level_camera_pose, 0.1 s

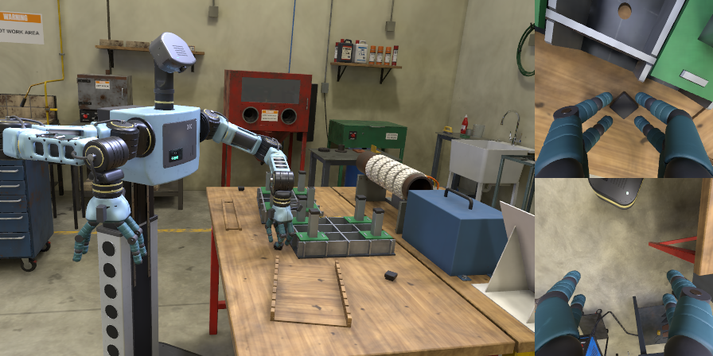R -319 406 835, 0 100 0, 100 0 3, 112, tips 19 -64 131, 19 64 131, -19 64 131, -19 -64 131. L 74 585 1376, 0 100 0, 54 0 -84, 29, tips 19 22 131, 19 -23 131, -19 -23 131, -19 23 131. Base. Camera 619, 1 25 97, 100 -6 0
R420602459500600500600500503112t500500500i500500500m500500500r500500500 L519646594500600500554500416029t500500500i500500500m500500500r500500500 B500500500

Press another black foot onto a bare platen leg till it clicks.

Ri500501500 L519650594500600500554500416021t500495500i500505500m500505500r500495500
